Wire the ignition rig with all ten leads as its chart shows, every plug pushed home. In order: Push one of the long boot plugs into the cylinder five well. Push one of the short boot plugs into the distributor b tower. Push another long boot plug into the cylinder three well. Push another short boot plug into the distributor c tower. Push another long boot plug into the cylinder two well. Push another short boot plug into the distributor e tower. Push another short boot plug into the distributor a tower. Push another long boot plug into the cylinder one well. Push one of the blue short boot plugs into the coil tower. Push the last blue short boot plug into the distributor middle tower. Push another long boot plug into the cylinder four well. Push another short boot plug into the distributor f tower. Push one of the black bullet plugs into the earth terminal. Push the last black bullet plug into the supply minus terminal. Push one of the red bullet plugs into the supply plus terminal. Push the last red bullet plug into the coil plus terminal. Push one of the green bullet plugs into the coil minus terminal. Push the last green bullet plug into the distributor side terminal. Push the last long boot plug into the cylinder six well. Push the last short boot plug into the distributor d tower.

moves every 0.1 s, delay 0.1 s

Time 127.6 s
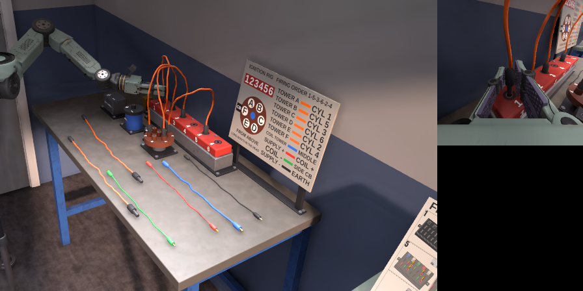C530 R451691697599509493493500400018e317653744

R500507500
R500507500
R500507500
R500505500
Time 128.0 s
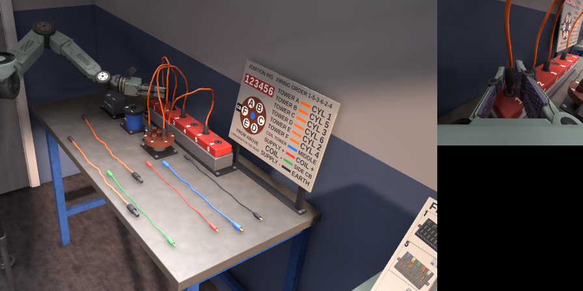C530 R451694697599509493493500400018e318656744

hold
R500500500
hold
R500501500
R500505500
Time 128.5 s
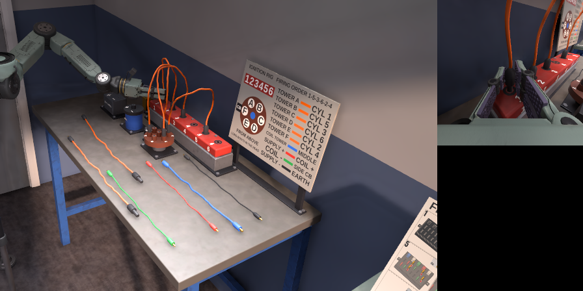C530 R451695697599509493493500400018e318656744

R500510500
R500514500
R500516500
R500517500
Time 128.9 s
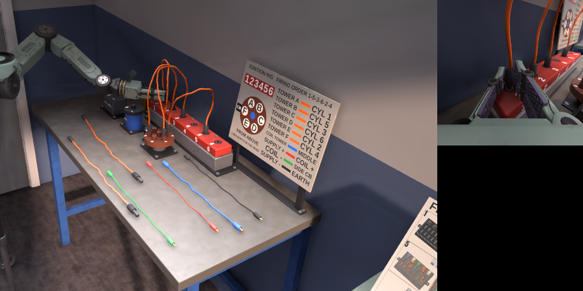C530 R451697697600507494494500400018e319661745

R501520500
R501515500
hold
hold
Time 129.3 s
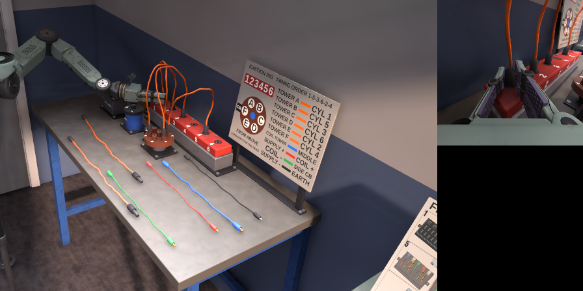C530 R451700697600506494494500400018e319664746

R501508500
R501503500
R501501500
R500499500
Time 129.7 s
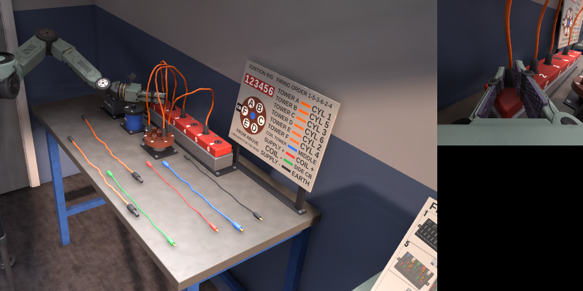C530 R451700697599508493493500400018e319662746

R500499500
hold
hold
R500499500500500500510
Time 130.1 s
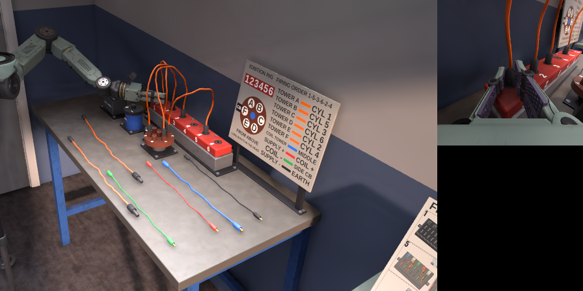C530 R451700697599509493493500400018e319661745

R500500500500500500509
hold
hold
hold
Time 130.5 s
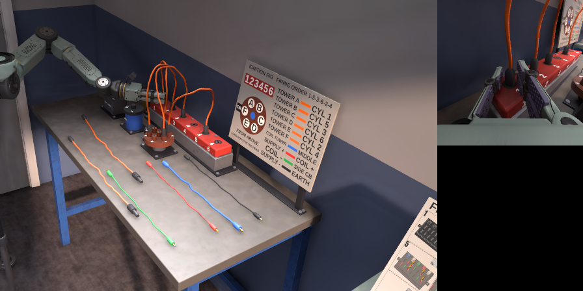C530 R451699697599509493493500400027e319661745

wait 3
Re502494498
Re504487496
Re506482494
R499499500
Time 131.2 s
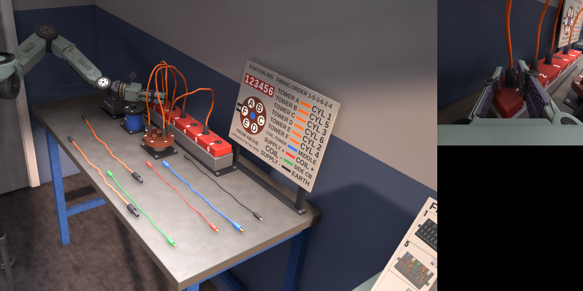C530 R451699697599508493493500400027e320657744

R496494500
R491490501
R484490501
R473493503
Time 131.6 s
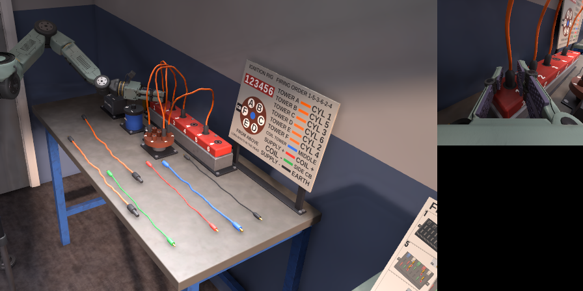C530 R449697697599508493493500400027e316653744

R456497504
R445498504501501500500e445493502
R445496501503504501500e442489497
R457494498505509502500e446491494
